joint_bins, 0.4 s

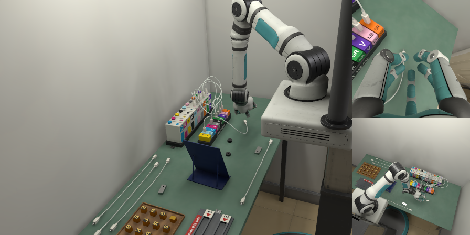R joints 32 56 122 50 -47 117, 400 -381 925, 12 -73 -67, -91 18 -36, 28, tips 0 -22 147, 21 -7 147, 13 18 147, -13 18 147, -21 -7 146. Torso joints 866. Base. Camera -82 1171 1775, 45 -76 -48, -88 -46 -10

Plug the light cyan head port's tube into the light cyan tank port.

146 120 141 73 141 109 46 128 128 128 128 128 128 128 128 128 128 128 128 128 128 128 128 128 128 128
